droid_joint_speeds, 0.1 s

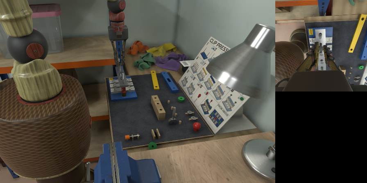R joints -36 -5 34 114 -1 37 -56, 363 237 114, 1 -1 -100, 100 4 1, 15. Torso joints 249. Camera 309 -720 551, 13 83 -55, 99 -15 0

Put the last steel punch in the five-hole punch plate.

[-0.01, 0.02, 0.01, -0.01, 0.00, -0.02, 0.01, 0.94, 0.000]
